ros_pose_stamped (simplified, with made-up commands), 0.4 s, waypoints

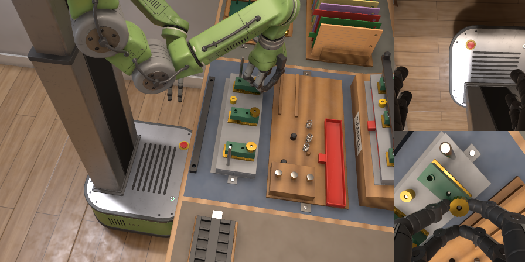R 411 -32 891, 0 0 -100, 68 73 0, 18, tips 19 -17 146, 18 17 146, -18 5 142, -18 -6 142. L 126 180 602, 0 0 -100, 0 -100 0, 126, tips 18 74 147, 18 -74 147, -18 -74 147, -18 74 147. Base. Camera 357 -750 1692, -10 55 -83, 99 16 -1
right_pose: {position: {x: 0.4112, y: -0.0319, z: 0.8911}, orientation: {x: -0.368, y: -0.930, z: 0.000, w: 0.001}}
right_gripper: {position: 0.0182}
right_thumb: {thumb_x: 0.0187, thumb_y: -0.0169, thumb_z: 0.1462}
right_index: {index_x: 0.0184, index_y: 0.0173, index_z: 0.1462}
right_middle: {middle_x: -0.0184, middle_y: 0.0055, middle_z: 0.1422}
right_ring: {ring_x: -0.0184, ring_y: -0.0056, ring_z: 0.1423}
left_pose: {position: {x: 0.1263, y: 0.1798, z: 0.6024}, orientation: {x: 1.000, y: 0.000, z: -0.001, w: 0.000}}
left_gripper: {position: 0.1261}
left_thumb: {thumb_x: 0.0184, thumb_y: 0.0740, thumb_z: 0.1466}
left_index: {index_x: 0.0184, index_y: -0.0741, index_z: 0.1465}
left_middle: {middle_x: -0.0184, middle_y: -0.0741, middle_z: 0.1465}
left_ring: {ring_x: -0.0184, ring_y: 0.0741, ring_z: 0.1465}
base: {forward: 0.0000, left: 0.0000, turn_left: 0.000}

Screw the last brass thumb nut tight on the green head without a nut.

right_pose: {position: {x: 0.3971, y: -0.0381, z: 0.8908}, orientation: {x: -0.750, y: -0.662, z: 0.000, w: 0.001}}
right_gripper: {position: 0.0041}
right_thumb: {thumb_x: 0.0187, thumb_y: -0.0090, thumb_z: 0.1433}
right_index: {index_x: 0.0184, index_y: 0.0055, index_z: 0.1423}
right_middle: {middle_x: -0.0184, middle_y: 0.0026, middle_z: 0.1413}
right_ring: {ring_x: -0.0184, ring_y: -0.0029, ring_z: 0.1414}
left_pose: {position: {x: 0.1265, y: 0.1796, z: 0.6024}, orientation: {x: 1.000, y: 0.000, z: 0.000, w: 0.000}}
base: {forward: -0.0002, left: 0.0000, turn_left: -0.001}
